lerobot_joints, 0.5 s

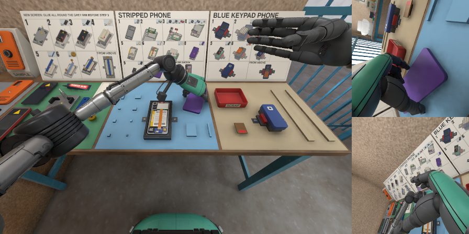R joints 21 44 21 130 -80 60 -109, 452 -178 1137, 0 100 -1, 100 0 -10, 96, tips 15 -12 123, 21 106 124, 4 106 125, -13 107 122, -28 104 102. L joints 77 14 -64 70 85 -59 -77, 610 -89 835, 44 -17 -88, 35 94 -1, 58, tips 15 3 125, 15 -97 125, 6 -43 74, -10 -40 66, -21 -38 59. Torso joints 181. Base. Head 0 38. Camera 173 0 1220, 64 0 -76, 0 -100 0
{"right_j1.pos": 20.8, "right_j2.pos": 43.9, "right_j3.pos": 21.1, "right_j4.pos": 129.6, "right_j5.pos": -80.3, "right_j6.pos": 59.6, "right_j7.pos": -109.3, "right_grip.pos": 100, "right_thumb_x.pos": 14.9, "right_thumb_y.pos": -12.1, "right_thumb_z.pos": 123.1, "right_index_x.pos": 21.1, "right_index_y.pos": 105.7, "right_index_z.pos": 124.2, "right_middle_x.pos": 3.9, "right_middle_y.pos": 106.3, "right_middle_z.pos": 125.3, "right_ring_x.pos": -12.6, "right_ring_y.pos": 106.7, "right_ring_z.pos": 121.6, "right_little_x.pos": -28.1, "right_little_y.pos": 104.4, "right_little_z.pos": 102.2, "left_j1.pos": 76.7, "left_j2.pos": 14.0, "left_j3.pos": -64.3, "left_j4.pos": 70.2, "left_j5.pos": 85.0, "left_j6.pos": -59.0, "left_j7.pos": -76.6, "left_grip.pos": 61, "left_thumb_x.pos": 14.7, "left_thumb_y.pos": 3.3, "left_thumb_z.pos": 124.6, "left_index_x.pos": 15.0, "left_index_y.pos": -96.5, "left_index_z.pos": 125.4, "left_middle_x.pos": 6.3, "left_middle_y.pos": -43.3, "left_middle_z.pos": 73.8, "left_ring_x.pos": -9.8, "left_ring_y.pos": -40.3, "left_ring_z.pos": 65.6, "left_little_x.pos": -21.3, "left_little_y.pos": -38.5, "left_little_z.pos": 59.3, "t1.pos": 180.9, "forward.pos": 0.0, "left.pos": 0.0, "turn_left.pos": 0.0, "pan.pos": 0.0, "tilt.pos": 38.0}

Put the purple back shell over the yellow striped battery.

{"right_j1.pos": 20.9, "right_j2.pos": 43.9, "right_j3.pos": 21.0, "right_j4.pos": 129.5, "right_j5.pos": -80.3, "right_j6.pos": 59.6, "right_j7.pos": -109.3, "right_grip.pos": 100, "right_thumb_x.pos": 14.9, "right_thumb_y.pos": -12.0, "right_thumb_z.pos": 123.1, "right_index_x.pos": 21.1, "right_index_y.pos": 105.6, "right_index_z.pos": 124.3, "right_middle_x.pos": 3.9, "right_middle_y.pos": 106.3, "right_middle_z.pos": 125.3, "right_ring_x.pos": -12.6, "right_ring_y.pos": 106.7, "right_ring_z.pos": 121.6, "right_little_x.pos": -28.1, "right_little_y.pos": 104.4, "right_little_z.pos": 102.2, "left_j1.pos": 76.6, "left_j2.pos": 14.0, "left_j3.pos": -64.3, "left_j4.pos": 70.1, "left_j5.pos": 84.9, "left_j6.pos": -58.8, "left_j7.pos": -76.7, "left_grip.pos": 50, "left_thumb_x.pos": 14.9, "left_thumb_y.pos": -2.8, "left_thumb_z.pos": 124.3, "left_index_x.pos": 14.8, "left_index_y.pos": -87.5, "left_index_z.pos": 120.8, "left_middle_x.pos": 6.3, "left_middle_y.pos": -43.3, "left_middle_z.pos": 73.9, "left_ring_x.pos": -9.8, "left_ring_y.pos": -40.3, "left_ring_z.pos": 65.8, "left_little_x.pos": -21.0, "left_little_y.pos": -38.5, "left_little_z.pos": 59.3, "t1.pos": 180.8, "forward.pos": -0.1, "left.pos": 0.0, "turn_left.pos": 0.0, "pan.pos": 0.1, "tilt.pos": 38.0}
